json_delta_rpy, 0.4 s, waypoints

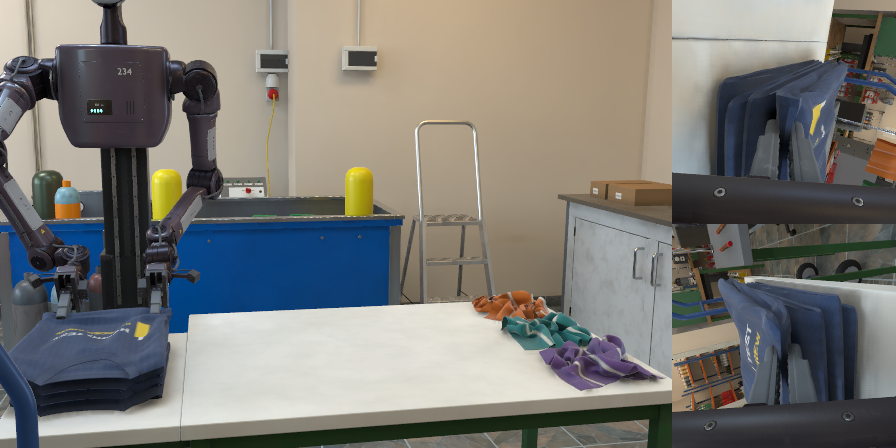R 475 -91 884, 90 -1 -44, -44 0 -90, 7. L 476 114 882, 90 -1 -44, 44 0 90, 8. Base. Camera 2114 236 1349, -97 18 -16, 18 98 0

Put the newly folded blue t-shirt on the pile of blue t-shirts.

{"right": {"position": {"x": -0.6, "y": 0.0, "z": 1.0}, "rotation": {"roll": 0.1, "pitch": 0.1, "yaw": 0.0}, "grip": 0.18}, "left": {"position": {"x": -0.3, "y": 0.2, "z": 1.2}, "rotation": {"roll": 0.0, "pitch": 0.1, "yaw": 0.0}, "grip": 0.21}}
